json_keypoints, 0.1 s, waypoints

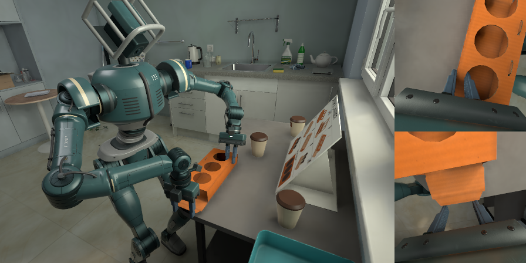R 401 -93 17, 0 -1 -100, 96 27 0, 56. L 373 224 47, 17 -39 -91, -96 -26 -6, 18. Base. Camera 837 -448 589, -63 64 -44, 73 68 -5
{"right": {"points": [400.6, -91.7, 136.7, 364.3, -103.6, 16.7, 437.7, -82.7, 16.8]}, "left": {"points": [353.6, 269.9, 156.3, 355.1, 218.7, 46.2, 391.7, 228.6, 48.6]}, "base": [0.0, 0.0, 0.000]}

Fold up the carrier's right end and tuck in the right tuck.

{"right": {"points": [385.8, -73.3, 139.3, 362.3, -98.5, 18.2, 435.1, -76.2, 23.4]}, "left": {"points": [355.4, 265.3, 154.6, 358.5, 217.7, 43.3, 389.9, 226.2, 45.3]}, "base": [0.8, -0.6, 0.000]}
